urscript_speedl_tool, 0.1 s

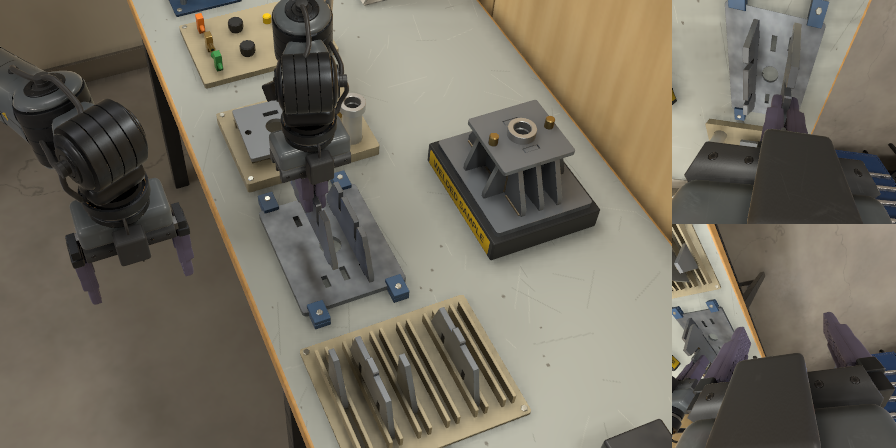R -224 824 594, 0 100 0, -93 0 -37, 94. L -37 938 804, 0 100 0, -93 0 -37, 8. Base. Camera 1070, 0 78 63, 100 1 0

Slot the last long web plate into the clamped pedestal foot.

speedl(in_tool([0.000, 0.000, 0.000, 0.00, 0.00, 0.00]), a=5) # right
rq_move(0) # right
speedl(in_tool([-0.024, 0.003, 0.125, 0.00, 0.00, 0.00]), a=5) # left
rq_move(255) # left
set_base([0.000, 0.000, 0.00])
